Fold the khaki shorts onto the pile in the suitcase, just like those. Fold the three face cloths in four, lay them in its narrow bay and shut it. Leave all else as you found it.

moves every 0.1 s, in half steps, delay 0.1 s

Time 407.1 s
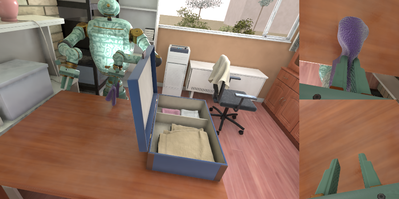C531 R380626461481585451407500536034e348583547 L446638513485598487402486512008e520595548

L580496551509506497500
L580498551506506497500
L582498553506506497500
L580496551506506497500
L580496551507506499500
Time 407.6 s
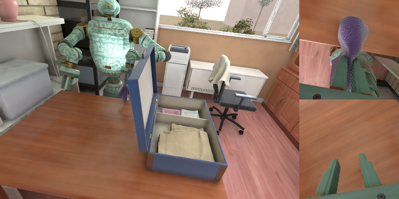C531 R380625462481585451407500536034e348583547 L470638528485599493402487515008e542585567

L580496551507504499500
L580498551506504497500
L577496551506506497500
L579496550506506497500
L577492548506504497500
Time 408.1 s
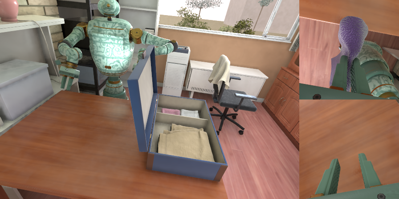C531 R380625462481585451407500536034e348583547 L488637540486599499403486518008e553572583

L575488545504504499500
L572478537504504499500
L567468528
L560454518
L556440511501500499500
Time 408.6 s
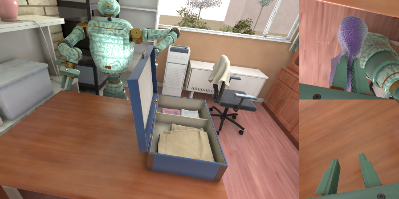C531 R380626462481585451407500536034e348583547 L509630551486599502403486519008e555547605

L552430503501498499500
L551426499501498499500
L547428497501498499500
L540436496501498499500
L528452498
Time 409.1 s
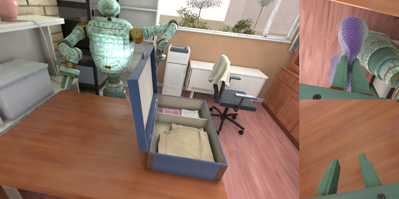C531 R380625462481585451407500536034e348583547 L522612551486599503402486517008e551536616

L517472501
L508486500
L503496500
hold
hold
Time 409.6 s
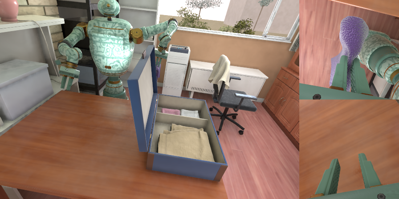C531 R380625462481585451407500536034e348583547 L524608551486599503402486517008e550534617

hold
hold
hold
hold
B501504501
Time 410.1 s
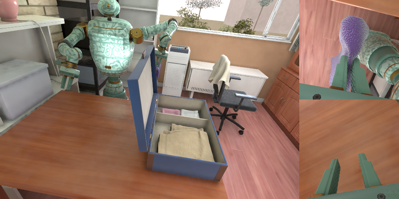C531 R380625462481585451407500536034e348583547 L524608551486599503402486517008e550534617

B503513503
B506524506
B508533509
B510543512
B512549513
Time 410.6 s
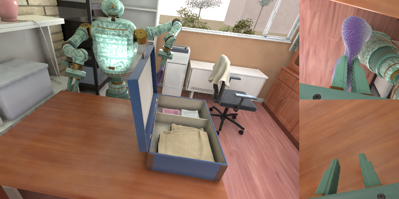C531 R397626456483585450406500533034e363583541 L539608549486599503402486514008e564534616

B513554514
B514557515
B514557515
L501498501500498500500 B513555515
B512552514
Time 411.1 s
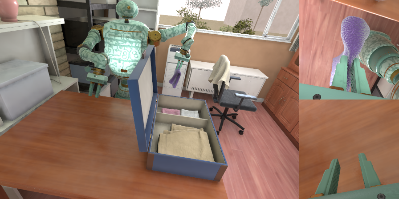C531 R435626444485585449404500528034e396583527 L572608545486599502401486509008e593534613

B511545512
B509537510
L496498501 B507527507
B504517504
hold
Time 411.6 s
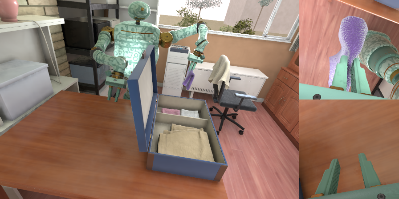C531 R459626438486585449403500525034e417583520 L592608543486599502401486506008e610534612

hold
hold
hold
hold
hold
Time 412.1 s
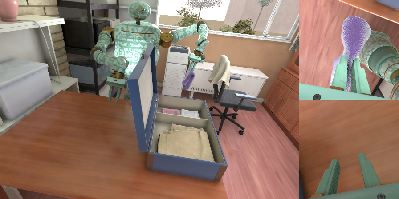C531 R458625438487585449403500525034e417583520 L591608543486599502401486506008e610534612

hold
hold
hold
hold
hold
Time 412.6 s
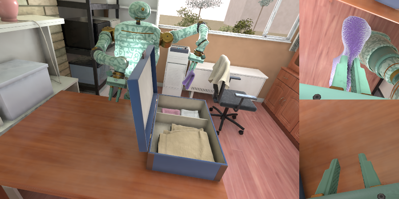C531 R458625438487585449403500525034e417583520 L591608543486599502401486506008e610534612

hold
hold
L497498491
L494498479499500501500
L487496457497500503500
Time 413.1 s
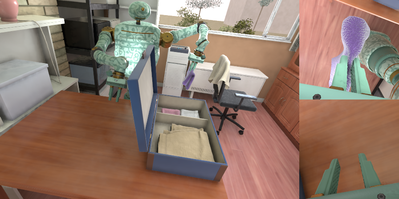C531 R458625438487585449403500525034e417583520 L591608541486599502401486506008e611535610

L481496438494500503500
L479494424494500503500
L475494417494502503500
L473494416494502505500
L473496416493500504500
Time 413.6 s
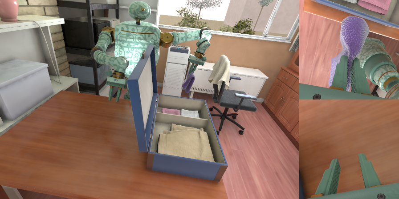C531 R458625438487585449403500525034e417583520 L585607522482598498402482508008e617549592

L473496421493500504500
L473500424494500505500e486628409
L472500425496500504500e474604410
L469502425496502504500e468570415
L467502429496502504500
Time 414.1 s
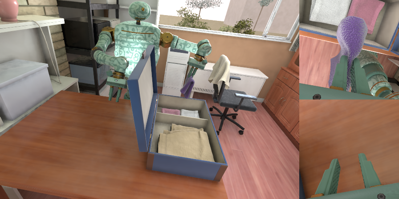C531 R458625438487585449403500525034e417583520 L579607501478597494403479509008e613577570

L468504434496502504500
L471502437496502504500
L475502444
L482502460496500501500
L488500476496500501500
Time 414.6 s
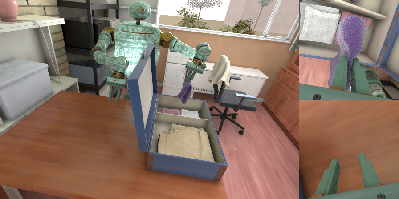C531 R458626438487585449403500525034e417583520 L572608485476597492403477511008e605583554

L495498491
hold
L499498501500502503500
hold
hold
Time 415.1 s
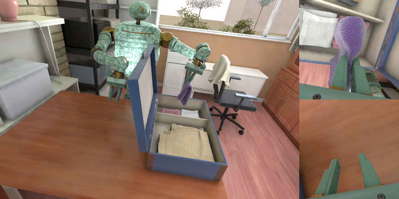C531 R458625438487585449403500525034e417583520 L571608484475596491404476512008e604584553

hold
hold
hold
hold
hold
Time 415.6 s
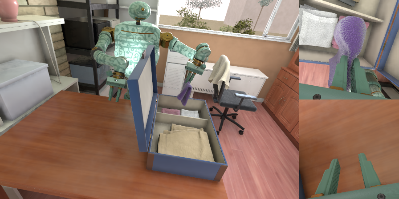C531 R458625438487585449403500525034e417583520 L571608484475596491404476512008e604584553

hold
L496506501500500503500
L490514501
L480526502500500506500
L472538502501502507500
L465548500501502510500
